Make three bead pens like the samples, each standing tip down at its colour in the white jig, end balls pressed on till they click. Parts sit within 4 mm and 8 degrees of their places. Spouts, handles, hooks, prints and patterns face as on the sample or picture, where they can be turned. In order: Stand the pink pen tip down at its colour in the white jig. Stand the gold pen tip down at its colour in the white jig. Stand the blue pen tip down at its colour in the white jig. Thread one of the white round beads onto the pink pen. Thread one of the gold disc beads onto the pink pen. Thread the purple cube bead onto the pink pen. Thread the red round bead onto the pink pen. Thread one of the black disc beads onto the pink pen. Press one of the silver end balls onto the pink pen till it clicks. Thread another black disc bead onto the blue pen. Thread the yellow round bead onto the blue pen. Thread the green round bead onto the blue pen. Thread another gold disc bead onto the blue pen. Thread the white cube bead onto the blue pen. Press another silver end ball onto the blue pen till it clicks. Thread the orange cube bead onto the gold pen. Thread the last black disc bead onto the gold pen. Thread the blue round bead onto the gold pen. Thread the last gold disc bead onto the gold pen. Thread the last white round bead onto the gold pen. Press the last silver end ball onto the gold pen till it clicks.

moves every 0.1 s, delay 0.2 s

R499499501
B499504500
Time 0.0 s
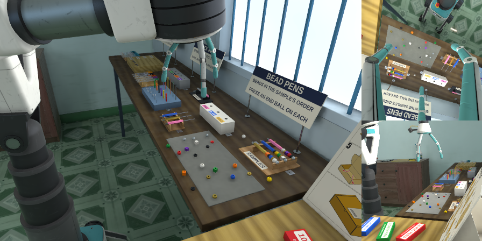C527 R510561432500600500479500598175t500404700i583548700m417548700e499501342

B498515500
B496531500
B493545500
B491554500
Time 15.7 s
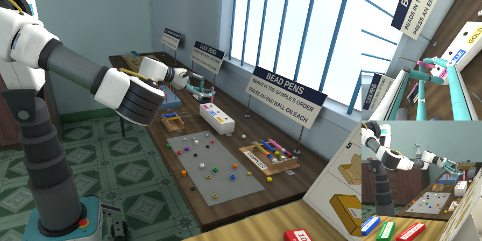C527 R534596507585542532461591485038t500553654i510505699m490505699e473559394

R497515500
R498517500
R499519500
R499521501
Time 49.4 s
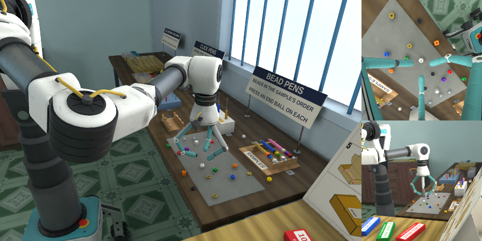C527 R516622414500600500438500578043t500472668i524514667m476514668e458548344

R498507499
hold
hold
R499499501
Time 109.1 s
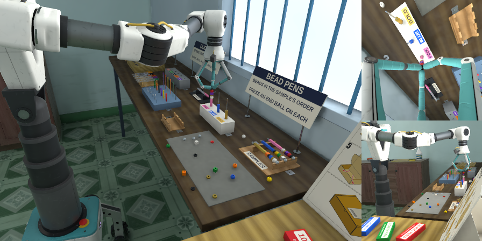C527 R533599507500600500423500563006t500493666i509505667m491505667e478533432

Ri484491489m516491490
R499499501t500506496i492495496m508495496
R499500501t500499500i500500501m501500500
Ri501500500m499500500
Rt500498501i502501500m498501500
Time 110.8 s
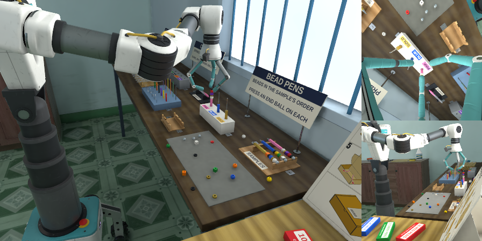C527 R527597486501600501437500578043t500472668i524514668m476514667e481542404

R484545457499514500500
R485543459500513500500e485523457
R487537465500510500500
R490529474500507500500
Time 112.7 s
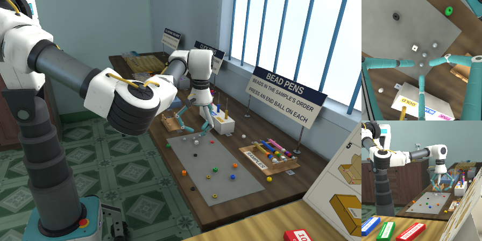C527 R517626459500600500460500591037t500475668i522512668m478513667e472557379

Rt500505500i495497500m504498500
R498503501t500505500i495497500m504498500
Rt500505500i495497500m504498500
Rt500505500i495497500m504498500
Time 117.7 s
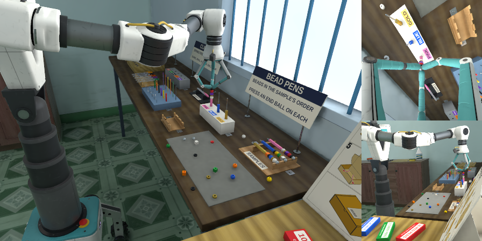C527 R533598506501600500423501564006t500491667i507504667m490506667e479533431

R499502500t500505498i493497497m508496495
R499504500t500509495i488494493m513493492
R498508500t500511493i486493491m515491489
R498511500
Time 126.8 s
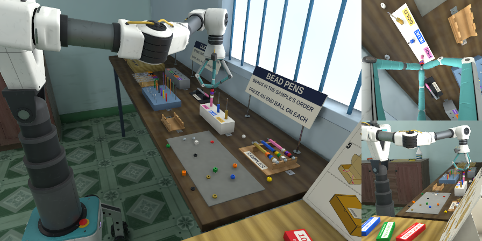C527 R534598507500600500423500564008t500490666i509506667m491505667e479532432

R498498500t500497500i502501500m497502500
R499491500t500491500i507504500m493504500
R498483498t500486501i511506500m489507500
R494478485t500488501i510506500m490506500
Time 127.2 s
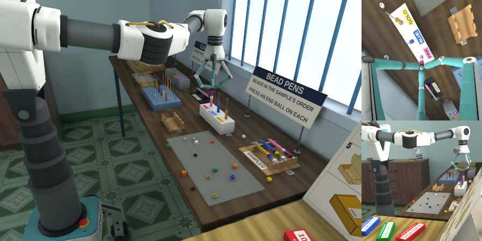C527 R533598506500600500423500563013t500488666i512507667m488506667e479533432

R490480470
R487493453e512511443
R485508444500500500500t500499500e508518435
R483520439499500500500i501500500e503522433
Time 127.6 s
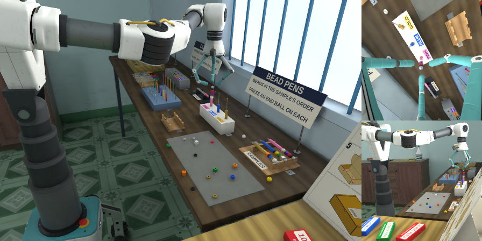C527 R532593502500600500423500563041t500473667i523514667m477513667e481532426

R482524439
R482526440499500500500
R483527441
R483527441
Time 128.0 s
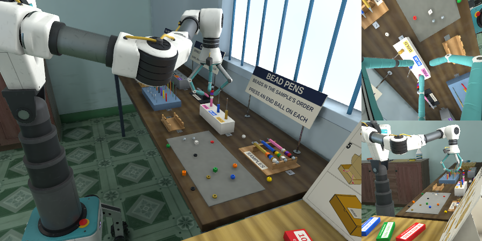C527 R527597482501600500423501563043t500472667i524514667m476514667e482539402

R483527441
R483526440499500500500
R483526440
R483526441
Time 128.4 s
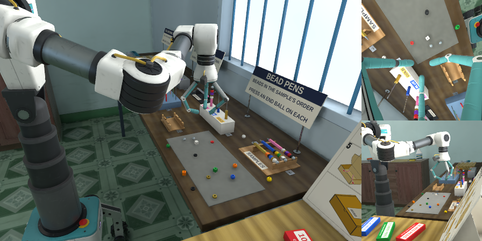C527 R521607461501600500423501564043t500472667i524514667m476514667e477546380

R484526444
R487524454
R490521466
R493516479
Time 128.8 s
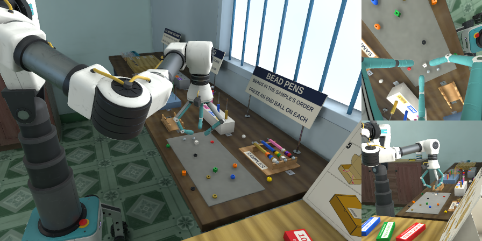C527 R515617440502600499423502564043t500472667i524514667m476514667e468550361

R495512487
R496508493
R498505496
R499502498
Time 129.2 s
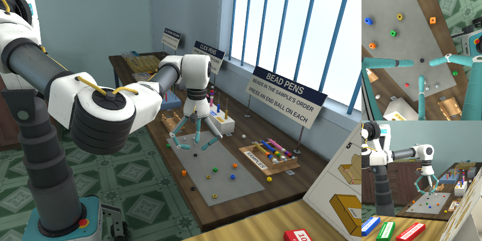C527 R512624430501600499423502564043t500472667i524514667m476514667e463551352

hold
hold
hold
hold
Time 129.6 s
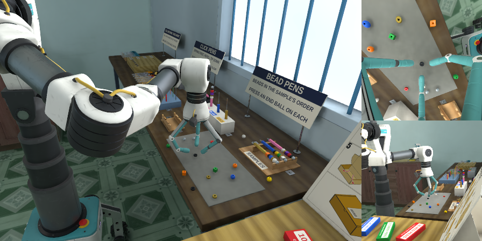C527 R512625429501600499423502564043t500472667i524514667m476514667e462551352

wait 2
R499505501t500505500i496498500m504498500
R499510501
R499513501t500505500i496498500m504498500
R499511500t500505500i496498500m504498500
R499507500t500505500i496498500m504498500
Rt500505500i496498500m504498500
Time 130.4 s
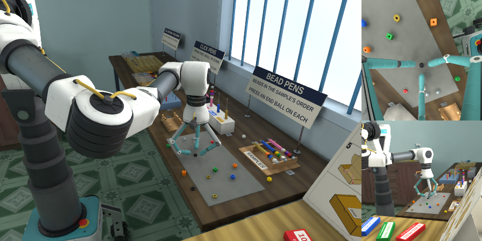C527 R512629429501600499423501563032t500478667i520512667m481511667e462553352

Rt500505500i496498500m504498500
Rt500505500i496498500m504497500
Rt500505500i496498500m504497500
Rt500505500i496497500m504498500
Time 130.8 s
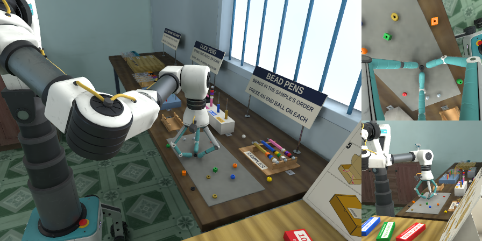C527 R512630429501600499423502564021t500485667i515509667m485509667e462553352

Rt500505500i496497500m504498500
Rt500505500i496498500m504498500
Rt500501500i500500501m500499500
Rt500503497i495497497m505497497
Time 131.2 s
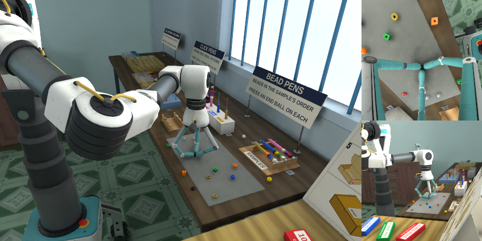C527 R512630429501600499423502564008t500492668i510506667m490506667e462553352

hold
R499498501t500503498i494497497m506497497
R499491502t500504498
R500483505t500505498i493496497m507496497
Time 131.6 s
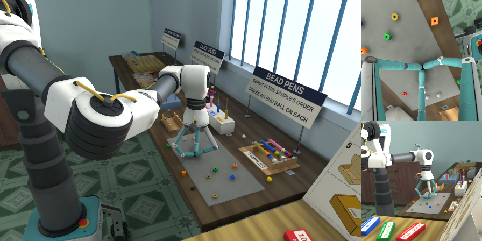C527 R512630429501600499423502564006t500493666i510505667m491505667e462553352

R505472515t500506497i493496496m507496496
R511466528i492495495m508495495e519489522
R516464542e525488535
R519464550t500508496i490494494m510494494
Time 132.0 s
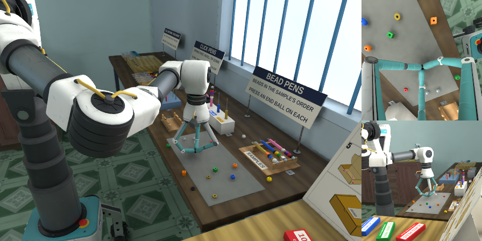C527 R513624431501600499423502564006t500493667i510505667m491505668e465551355

R520465554
R521465555500500500500t500509495i489493493m511493493
R521465555
R521464556t500510494i488492492m512492492
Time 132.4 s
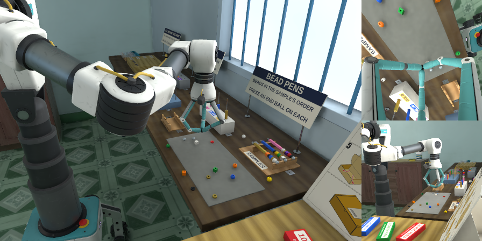C527 R520612448501600499423501564006t500493667i510505667m491505668e475547372

R520464555501500500500i487492491m513492491
R520465555t500511493i486492491m514491491
R520467554
R520470553t500512492i485491490m515490489
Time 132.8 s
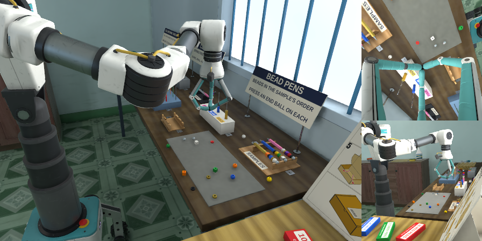C527 R527602465500600499423501563006t500493667i510505667m491505667e480542388

R517477546t500513492i484490489m516490489
R513485537
R509493526
R506496518
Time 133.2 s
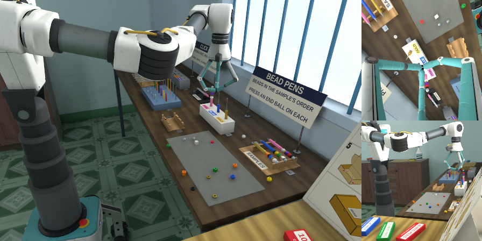C527 R535591483500600500423500563006t500493666i510506667m491505667e483534409

R503499511t500513491m517489488
R502499507
R500499504
hold
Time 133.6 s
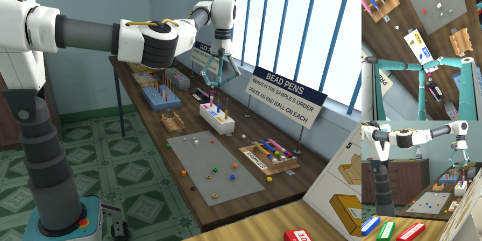C527 R538590490500600500423500564006t500493666i510506667m491505667e483531418

R499499501500500500500
hold
hold
hold
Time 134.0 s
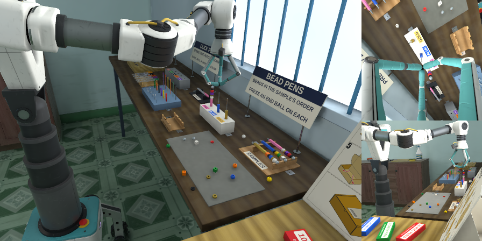C527 R539590491500600500423500563006t500493666i510506667m491506667e482530419

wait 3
R499504499
R499509498
R499514498
R499516499
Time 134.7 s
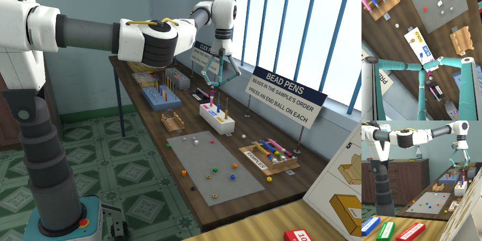C527 R539590491500600500423500563006t500493666i510506667m491506667e482530419

R499516500
R499513501
R499508501
hold
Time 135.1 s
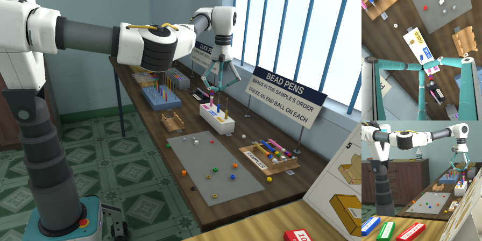C527 R539597491500600500423500564006t500493666i510506667m491506667e482534419

hold
hold
R498504501
R498510501
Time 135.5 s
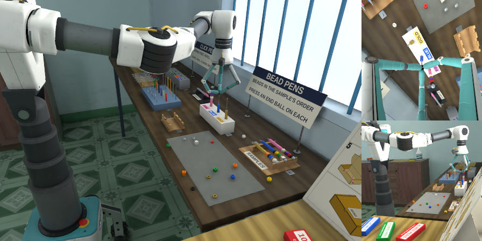C527 R539598491500600500423500563006t500493666i510506667m491506667e482534419

R499519501
R499524500
R499524500
R499519500
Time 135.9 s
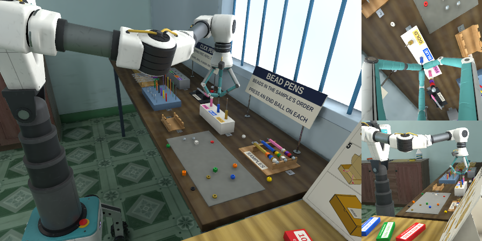C527 R539604491500600500423500563006t500493666i510506667m491506667e481537419

R499511501
hold
hold
hold
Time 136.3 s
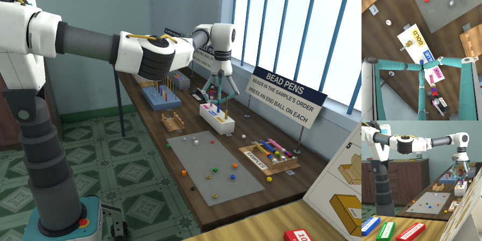C527 R539609491500600500423500563006t500493666i510506667m491506667e480540420

Rt500510494i487492492m513491491
R499500501t500503498i495497497m505497497
Rt500499500i500500501m500500501
Ri501501500m499501500
Rt500498500i502501500m498501500
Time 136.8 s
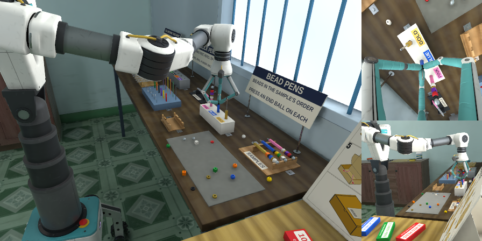C527 R539610491500600500423500563006t500493666i510505667m491505668e480540420

R498498500t500494501i504502500m496502500
R498491500t500489501i508505500m492505500e502493499
R499481500t500485501i512507500m488507500
R499465500t500487500i510506500m490506500
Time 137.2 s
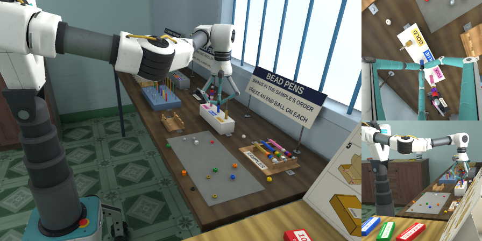C527 R539609491500600500423500563019t500485667i514508668m486508668e480539419

R499454499
R501448492500502500500
R504452482500505500500
R509471465500510500500
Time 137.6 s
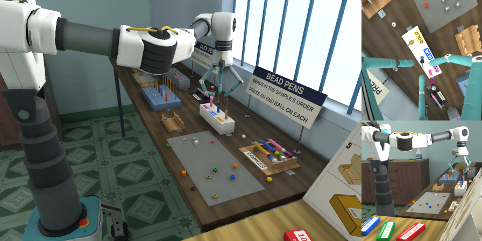C527 R539598491501600500423500564042t500473667i524514668m476514668e482535418

R513493451500514501500
R516511442500516501500
R516520441500517500500e500512457
R516523441500517500500
